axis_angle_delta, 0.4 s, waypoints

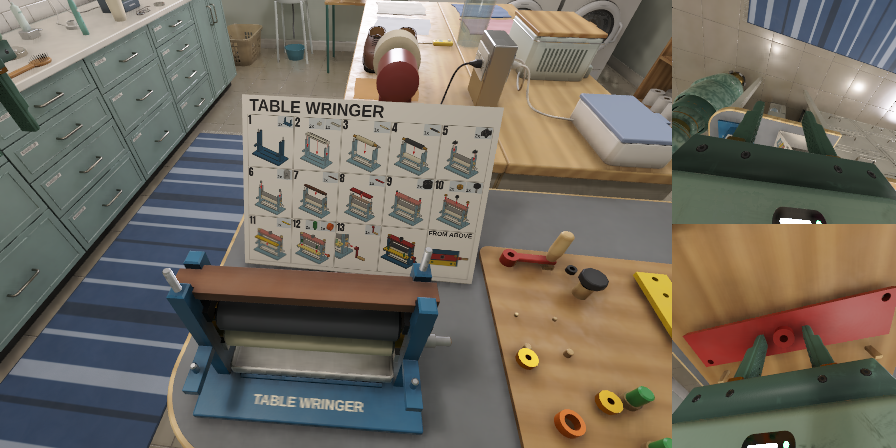R 446 -675 40, -1 0 -100, 100 -2 -1, 50. L 496 463 287, 0 1 -100, 100 5 0, 54. Base. Head 7 45. Camera 179 9 499, 70 8 -71, 12 -99 0

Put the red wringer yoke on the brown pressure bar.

right position: 0.0 0.0 -0.1; gripper: 1.0
left position: 0.0 0.0 0.0
base: 0.0 0.0 0.0
head: 0.1 0.0
